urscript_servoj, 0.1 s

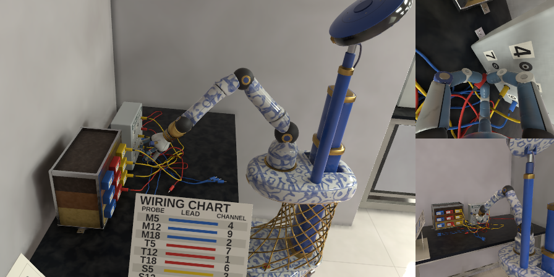R joints 17 38 24 98 89 -20 -31, 720 -24 54, 69 -14 -71, 19 -91 36, 12, tips 0 -14 133, 11 6 133, -13 8 134. Torso joints 468. Base. Camera 710 1411 990, -17 -85 -50, -99 15 7
servoj([0.2898, 0.6682, 0.4241, 1.7043, 1.5614, -0.3556, -0.5438])
rq_move(234)
set_thumb([0.000, -0.014, 0.133])
set_index([0.011, 0.006, 0.133])
set_middle([-0.013, 0.008, 0.134])
set_torso([0.468])
set_base([0.000, 0.000, 0.0000])

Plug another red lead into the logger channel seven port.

servoj([0.2772, 0.6719, 0.4071, 1.7043, 1.4721, -0.3486, -0.4527])
rq_move(255)
set_thumb([0.000, -0.008, 0.129])
set_index([0.010, 0.006, 0.133])
set_middle([-0.008, 0.000, 0.129])
set_base([0.000, 0.000, -0.0002])
